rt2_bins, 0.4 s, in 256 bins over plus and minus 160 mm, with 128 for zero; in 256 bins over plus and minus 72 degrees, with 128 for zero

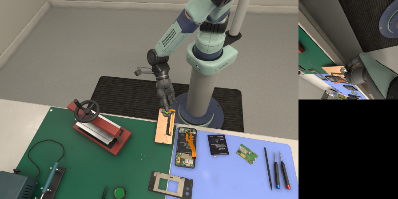R 432 187 22, 36 93 -4, -2 -3 -100, 0, tips 16 41 123, 24 55 124, 6 54 124, -10 42 56, -22 42 51. Camera 671 524 742, -24 -50 -83, -83 55 -9

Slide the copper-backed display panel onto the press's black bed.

0 151 66 140 129 127 111 255 128 128 128 128 128 128 128 128 128 128 128 128 128 128 128
